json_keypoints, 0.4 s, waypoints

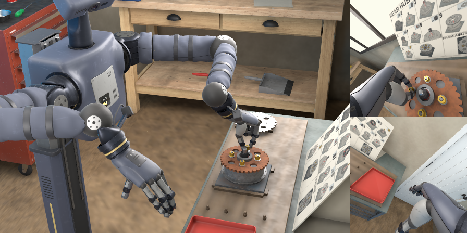R 468 -396 1106, 0 0 -100, 100 0 0, 96, tips 15 -12 123, 21 106 124, 4 106 125, -13 107 122, -28 104 102. L 541 120 971, 1 0 -100, -66 -75 -1, 1, tips 15 -35 125, 17 -58 125, 6 -45 63, -10 -43 56, -22 -42 51. Base. Camera 939 -1208 1826, -38 79 -48, 91 42 -4
{"right": {"points": [468.3, -395.9, 1225.8, 410.3, -395.9, 1105.8, 526.3, -395.8, 1105.7], "thumb": [14.9, -12.0, 123.1], "index": [21.1, 105.6, 124.2], "middle": [3.9, 106.3, 125.3], "ring": [-12.5, 106.7, 121.6], "little": [-28.2, 104.4, 102.2]}, "left": {"points": [540.8, 119.2, 1091.0, 534.5, 111.6, 970.9, 548.4, 127.5, 971.0], "thumb": [14.8, -35.3, 124.6], "index": [16.8, -57.9, 125.4], "middle": [6.5, -44.9, 62.7], "ring": [-10.3, -42.5, 56.0], "little": [-21.9, -41.8, 51.2]}, "base": [0.0, 0.0, 0.000]}

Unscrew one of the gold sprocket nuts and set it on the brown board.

{"right": {"points": [468.7, -396.4, 1225.6, 410.5, -396.3, 1105.7, 526.5, -396.2, 1105.5]}, "left": {"points": [541.1, 118.7, 1094.0, 532.4, 112.6, 974.0, 551.0, 125.6, 974.1], "thumb": [14.9, -33.1, 124.7], "index": [16.8, -59.5, 125.7], "middle": [6.5, -45.0, 62.7], "ring": [-10.5, -42.8, 55.7], "little": [-21.2, -41.0, 50.9]}}
